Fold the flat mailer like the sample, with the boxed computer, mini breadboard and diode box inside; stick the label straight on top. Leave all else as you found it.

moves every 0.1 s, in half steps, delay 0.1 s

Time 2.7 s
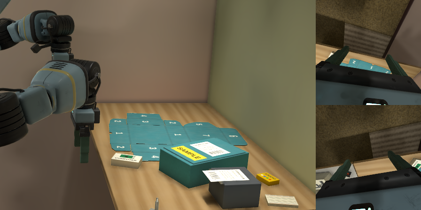C516 R453626567499600500474500597110e421583499 L420611679500600500473500596110e360573724

hold
R500496500 L500496500
R500486500e506512501 L500486500e510512503
R500472500e507512504 L498472499e514512503
R500462500e506502505 L500462500e513502500
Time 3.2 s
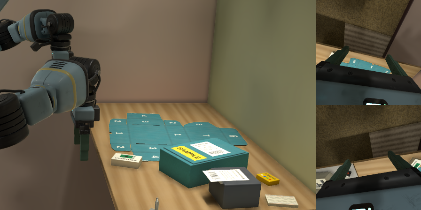C516 R453623567499600500474500597110e422584499 L420608679500600500473500596110e362575724

R498452499e505492507 L500452500501500498500e513492497
R500444500501500498500e505484509 L500444500e509482495
R500452500e503480508 L498452499e507476495
R500456500e501474507 L500454500e505474494
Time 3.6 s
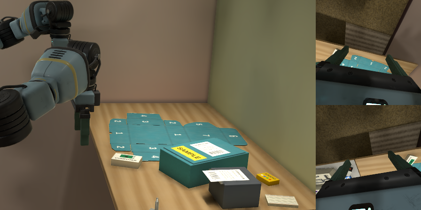C516 R453612567500600500474500596110e422581501 L420597679501600500473500596110e364571723

R500462500e499474506 L500462500e504474496
R500458500e499474506 L500460500e503472495
R500462500e499474506 L500462500e502472496
R500460500e499472506 L500458500e503470495
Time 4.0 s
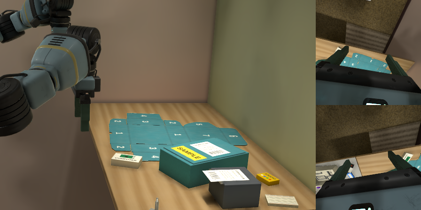C516 R453603567500600501474500596110e422576502 L420589679501600500473500596110e364567722

R499454502e498468508 L500454500e501466494
R499456502e496468507 L500458500e499466493
R500460500e495470506 L500460500e498468495
R500458500e495468506 L500458500e497464492
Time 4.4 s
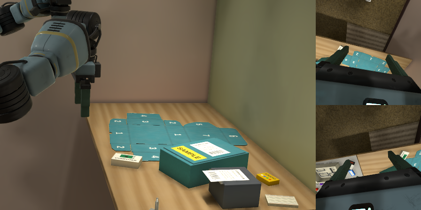C516 R453593567500600500474500597110e422568504 L419578679501600500473500596110e365558721

R500460500e494470508 L500460500e497464492
R500466500e494474508 L500464500e495466493
R500472500e493480510 L501472498e495468493
R500488500499500502500e491490509 L503488499499500502500e494476495
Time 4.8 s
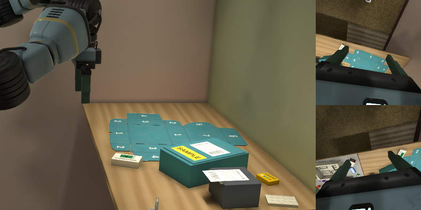C516 R453586567500600500474500596110e421563505 L419571679501600500473500596110e364552719

R502500501499500502500e496500507 L504498502
Re499506502
hold
hold
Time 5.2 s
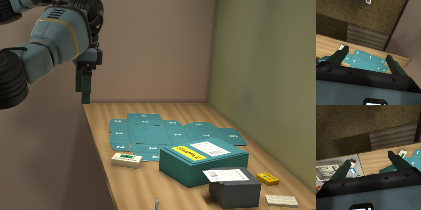C516 R453587568499600500474500597110e420563506 L420571679500600500473500596110e363550719

L498498499
L498498499498498499460
R497504501 L502496496490490497460e489494508
R494510504500500500460e497496492 L501492494476480495460e474488521
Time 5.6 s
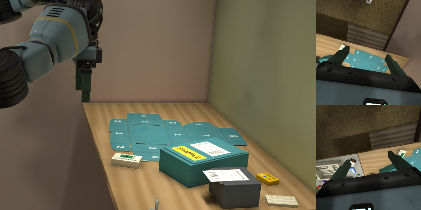C516 R453586568499600500474500597110e420563506 L420571679501600499471501596099e363549719

R489522508502500501460e495494487 L501490489461468494460e457490532
R485532513504500500460e495494484 L502488487447456494467e450508538
R481542515504500500460e493494483 L502486483436444499500
R479550516504500500470e494502486 L503488481425436507500
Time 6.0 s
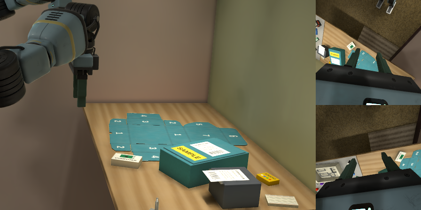C516 R451592570499600502474498597067e419562504 L420569676509594469448531579044e355549725

R476554517504500502500e496516489 L503490481422436517500e444562537
R475556519504500502500e496524494 L502492483423438524500
R476556517504500500500 L501498485425440534500
R476554517504500500500 L500500487426442541500
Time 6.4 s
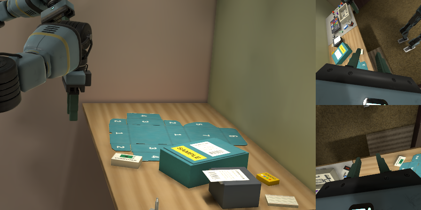C516 R446604573498600504474496596044e418565502 L421567672523567429416551521044e343560733

R476556517504500502500 L500506487426444546500
R476554517504500502500 L501508489428448551500
R476554517504500500500 L502512492428452556500
R478552518504500500500 L502514492430454557500
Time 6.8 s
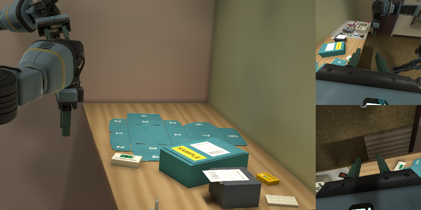C516 R440617578498600507474492596044e417573501 L421569670540530413409505460044e327570738

R479548516504500502500 L502520492432456560500
R482540513 L501524494430458564500e454506506
R489526508503500499500 L502528496432460565500
R494516504503500499500 L502530496434462566500
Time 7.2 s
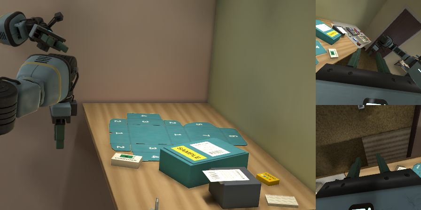C516 R436625580497600509474490596044e416577502 L421573668556511418432449447044e319572739

L502534496433462567500
R497502501 L502540496435462568500
L501542498435462568500
L499544497437462569500
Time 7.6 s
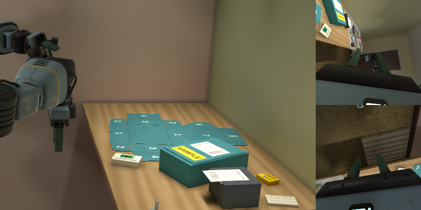C516 R435627581497599510474490596044e416578501 L421581667574506433483406472044e313573740

L499550497439462570500
L498554499440460571500e511486501
L496558498442456572500e519500498
L494564495443454574500e528500498
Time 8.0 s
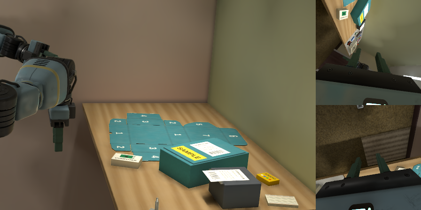C516 R435627581497599510474490596044e416578501 L421592667585521451535409521044e313569740

L493562496446452574500e538498496
L493564496450450574500e547498494
L488566496455446573500
R502498501 L487562498459444573500
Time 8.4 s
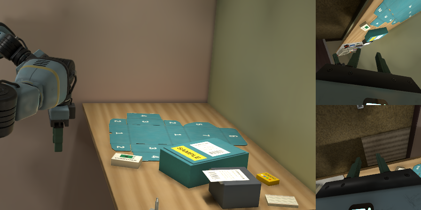C516 R435627581497599510474490596044e416578501 L419607666578555470556460573044e324569739

L487564500464440576500
L486558497472438575500e581494476
L483552498478436576500e584490470
L482544500485436575500e582492465
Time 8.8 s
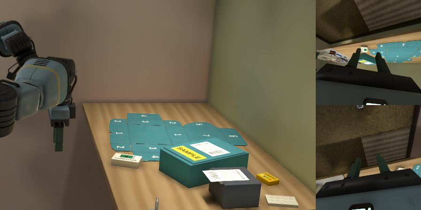C516 R436627581497599510474490596044e416578501 L416619666553583482531501595044e336569736

L484534501490440569500e574496463
L485526499495448560500e562498466
L487520500496460549500e547500472
L491512500498472535500
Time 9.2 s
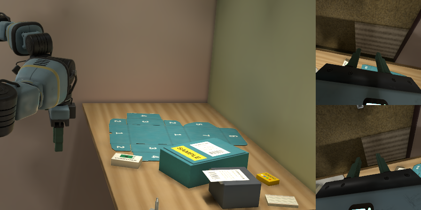C516 R436627581497599510474490596044e416578501 L413626666514599490485512598044e351568728

L496504500500484518500
hold
L500500500
L500502500500502500500
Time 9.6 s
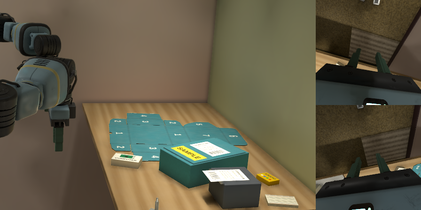C516 R436627581497599510474490596044e416578501 L412627666503599490473510596044e356568725

hold
hold
hold
B505500503
B514499508
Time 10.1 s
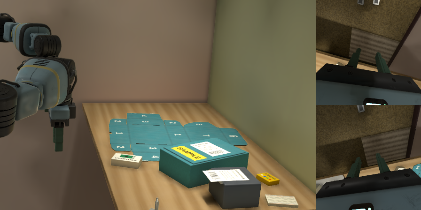C516 R436627581497599510474490596044e417578502 L412627666503599490474510596044e356568726

L504500502 B524498514
B533498519
B542498524
B549497528
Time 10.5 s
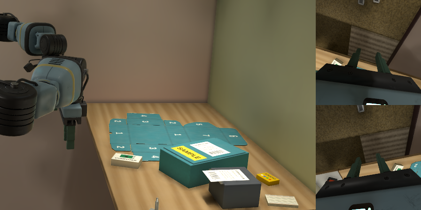C516 R445627587497599510471490595044e429578507 L418627671503599490470510595044e360568729

B556497532
B561497536
B565498538
B568498539
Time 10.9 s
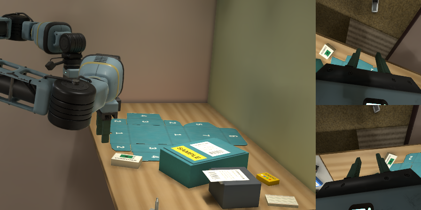C516 R468627605496599510462490592044e459578524 L433627686504599491462510592044e370568738

B569497540
B569497540
B567497539
B564497537
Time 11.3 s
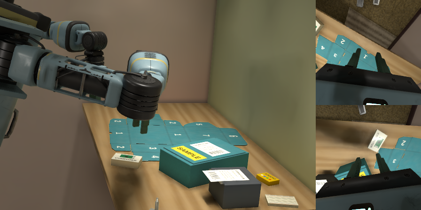C516 R494627631495599509451490587044e495578549 L450627708505599491451510587044e381568751

B559498535
B554498532
B547498528
B540498523
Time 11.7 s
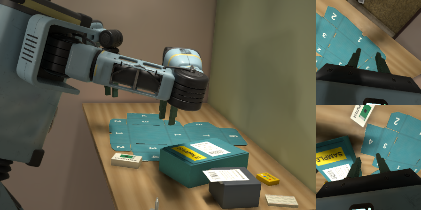C516 R515627656494599508442490581044e524578575 L463627728506599492442510581044e389568764

B531498518
B522498513
B512499507
hold
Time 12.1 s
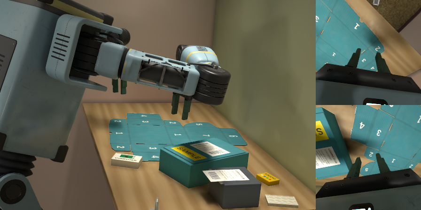C516 R525627671493599508438490577044e539578590 L469627740506599492437510577044e393568771

hold
hold
hold
hold
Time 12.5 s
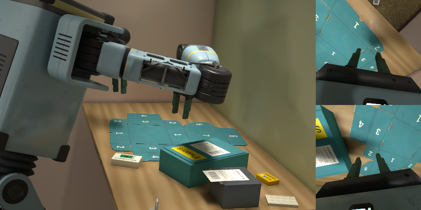C516 R524626671494599508437490577044e539578591 L468627740506599492437510577044e393568771

hold
hold
E499501
E484511
